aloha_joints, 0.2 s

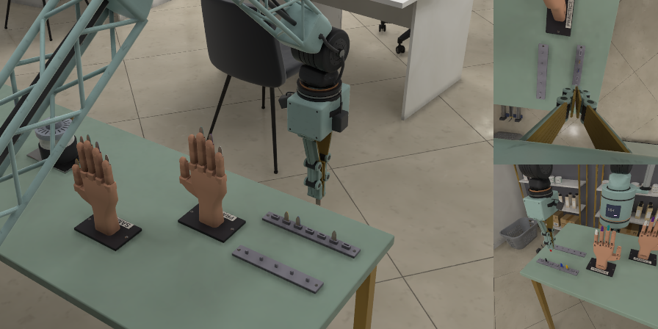R joints 9 45 88 0 46 -99, 886 -138 986, 1 0 -100, 100 0 1, 1. Torso joints 166. Camera -165 -738 1869, 66 50 -56, 58 -81 -3
[0.161, 0.792, 1.544, 0.001, 0.796, -1.729, 0.00, 0.166]

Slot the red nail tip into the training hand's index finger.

[0.138, 0.737, 1.530, 0.002, 0.877, -1.708, 0.00, 0.166]
